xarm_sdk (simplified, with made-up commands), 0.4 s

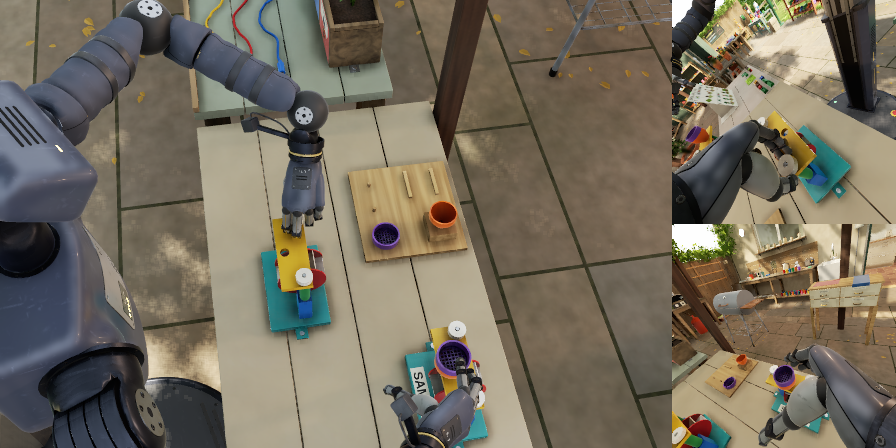R 500 -262 303, 7 76 -64, 100 -9 0, 96, tips 15 -12 123, 21 106 124, 4 106 125, -13 107 122, -28 104 102. L 454 154 174, 0 0 -100, 48 88 0, 29, tips 15 -24 125, 24 -68 126, 6 -68 126, -10 -40 66, -22 -39 60. Base. Camera 189 -553 1403, 23 46 -86, 91 -41 2
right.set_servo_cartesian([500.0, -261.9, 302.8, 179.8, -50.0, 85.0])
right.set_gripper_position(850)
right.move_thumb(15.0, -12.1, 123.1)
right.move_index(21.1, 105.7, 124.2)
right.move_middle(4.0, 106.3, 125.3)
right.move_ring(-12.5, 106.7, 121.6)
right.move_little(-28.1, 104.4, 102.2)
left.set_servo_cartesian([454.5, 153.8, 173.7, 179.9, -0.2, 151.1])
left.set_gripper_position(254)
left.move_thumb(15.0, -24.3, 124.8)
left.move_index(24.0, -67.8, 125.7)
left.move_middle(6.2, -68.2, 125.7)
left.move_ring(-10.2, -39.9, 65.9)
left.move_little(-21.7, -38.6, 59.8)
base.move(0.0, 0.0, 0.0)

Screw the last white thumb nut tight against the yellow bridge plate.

right.set_servo_cartesian([499.9, -262.0, 302.9, 179.8, -50.0, 85.0])
left.set_servo_cartesian([454.7, 153.7, 173.8, 180.0, 0.1, 185.8])
left.set_gripper_position(73)
left.move_thumb(16.9, -44.6, 119.6)
left.move_index(22.2, -57.4, 123.5)
left.move_middle(6.2, -58.6, 122.6)
left.move_ring(-10.2, -39.9, 63.0)
left.move_little(-20.6, -39.6, 57.8)
base.move(-0.1, 0.0, 0.0)
